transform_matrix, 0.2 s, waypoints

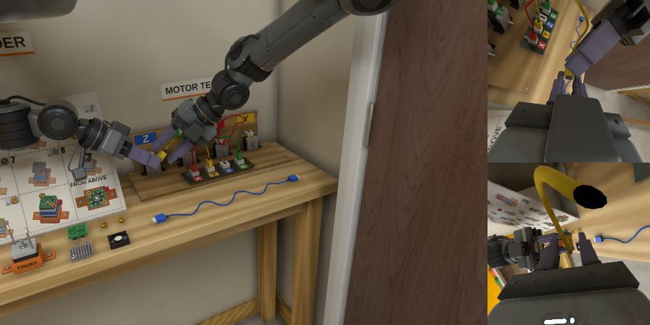R 269 -147 152, -18 73 -66, 28 -60 -74, 38. L 249 -124 135, 41 -68 -61, -70 -66 27, 19. Base. Camera -428 -457 479, 88 16 -44, 16 -99 -2
right matrix: 0.943 0.283 -0.177 0.269 0.319 -0.605 0.730 -0.147 0.099 -0.744 -0.660 0.152; gripper: 0.038
left matrix: 0.581 -0.702 0.412 0.249 -0.316 -0.661 -0.680 -0.124 0.750 0.265 -0.606 0.135; gripper: 0.019
base: 0.000 0.000 0.000

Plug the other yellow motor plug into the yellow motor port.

right matrix: 0.943 0.283 -0.177 0.270 0.319 -0.605 0.729 -0.148 0.099 -0.744 -0.661 0.152; gripper: 0.000
left matrix: 0.581 -0.702 0.412 0.248 -0.316 -0.661 -0.680 -0.124 0.750 0.265 -0.606 0.135; gripper: 0.000
